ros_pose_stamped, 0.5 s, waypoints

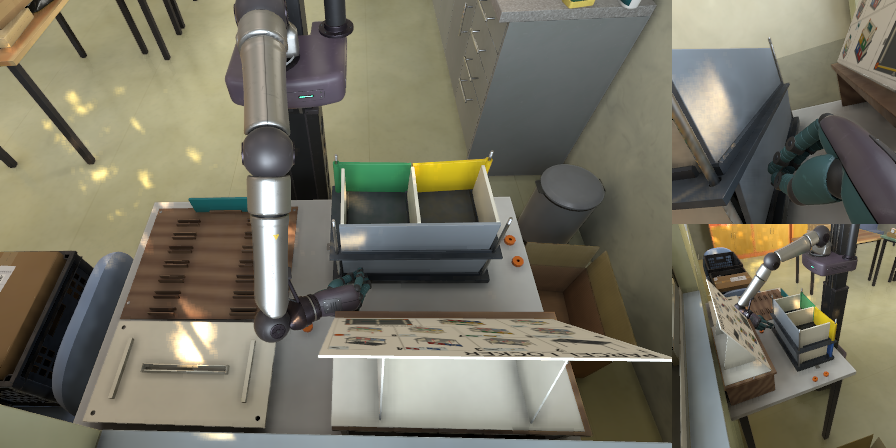R 485 206 82, -79 36 -49, 25 93 29, 0, tips 15 42 124, 24 51 125, 6 51 125, -10 41 60, -22 40 55. Base. Camera 921 216 917, -57 -7 -82, -3 100 -6
pose: {position: {x: 0.4852, y: 0.2056, z: 0.0815}, orientation: {x: -0.041, y: -0.863, z: -0.189, w: 0.467}}
gripper: {position: 0.0000}
thumb: {thumb_x: 0.0152, thumb_y: 0.0422, thumb_z: 0.1243}
index: {index_x: 0.0241, index_y: 0.0506, index_z: 0.1254}
middle: {middle_x: 0.0063, middle_y: 0.0509, middle_z: 0.1251}
ring: {ring_x: -0.0098, ring_y: 0.0408, ring_z: 0.0601}
little: {little_x: -0.0216, little_y: 0.0401, little_z: 0.0549}
base: {forward: 0.0000, left: 0.0000, turn_left: 0.000}

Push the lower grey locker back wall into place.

pose: {position: {x: 0.4716, y: 0.2056, z: 0.0813}, orientation: {x: -0.041, y: -0.863, z: -0.189, w: 0.467}}
gripper: {position: 0.0006}
thumb: {thumb_x: 0.0151, thumb_y: 0.0458, thumb_z: 0.1230}
index: {index_x: 0.0234, index_y: 0.0481, index_z: 0.1245}
middle: {middle_x: 0.0061, middle_y: 0.0493, middle_z: 0.1244}
ring: {ring_x: -0.0099, ring_y: 0.0404, ring_z: 0.0602}
little: {little_x: -0.0213, little_y: 0.0400, little_z: 0.0551}
base: {forward: 0.0000, left: 0.0001, turn_left: 0.000}
